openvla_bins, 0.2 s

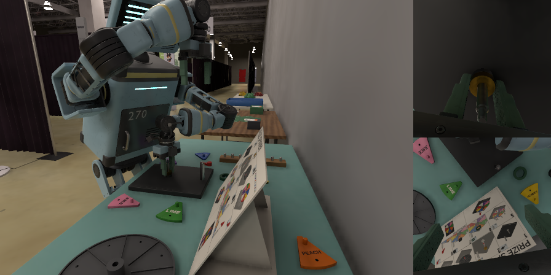R -33 -189 741, 0 96 27, 60 -22 77, 110. L -163 143 946, 0 97 26, 63 -20 75, 31. Base. Camera 433, 0 -96 -27

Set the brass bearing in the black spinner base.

122 143 119 128 128 128 162 128 128 128 128 128 128 107 128 128 128
